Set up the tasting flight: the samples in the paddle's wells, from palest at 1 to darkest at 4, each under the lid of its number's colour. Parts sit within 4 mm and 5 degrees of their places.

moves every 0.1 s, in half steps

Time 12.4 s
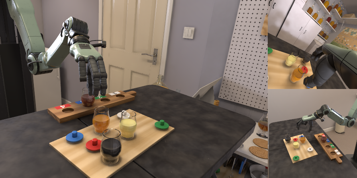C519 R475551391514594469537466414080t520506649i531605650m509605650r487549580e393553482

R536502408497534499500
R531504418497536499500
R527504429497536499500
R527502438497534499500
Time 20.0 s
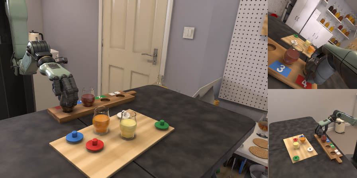C519 R443575422525594475565465433049t520518649i531586650m508587650r486552567e354566513

R500508500
R498504501
hold
hold
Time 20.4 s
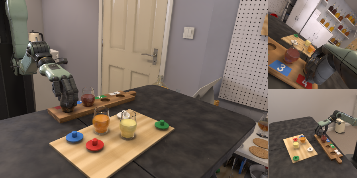C519 R443575422525594475565465433049t520519649i531587650m508587650r486552567e354566513

R500502500501498502500t501510499i499494499m500495499
R500502500500496500500t500503500i500498500m500498500
Rt500499500i500501500m500501500
hold
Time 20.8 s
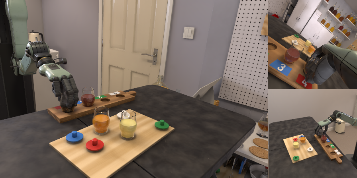C519 R443575422526594475566465434052t520517649i532588650m508588650r486552567e354566513

Rt500499500i500501500m500501500
Rt500499500m500501500
Rt500497500i500503500m500503500
Rt500493500i500509500m500509500r500499504
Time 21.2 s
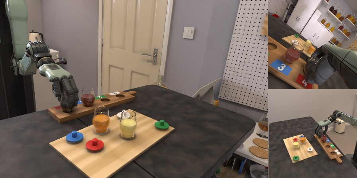C519 R443575422525594475566465434054t520517649i532590650m508590650r486552567e354566513

R500496500t500489500i499512500m500511500r500499506
R500484500501502502500t500485500i499512500m500511500r500499506
R502464499t500484499i499509500m500509500r500499506
R503440497500502500500t500495500r500499506
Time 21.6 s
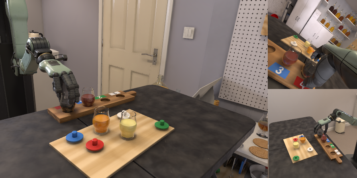C519 R443570422525594476566465433086t520500648i531605650m508605650r487550576e356566511

R508424492t500503500r500498505
R519422483t500506500
R536432467500502500500t500505500
R553448448500506500500
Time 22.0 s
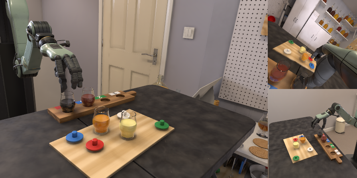C519 R449554416524594475564465432081t520506648i530606650m508606650r487548579e365565500

R566466436501510502500
R574486430501510502500
R578500428500510500500
R577506426500512500500
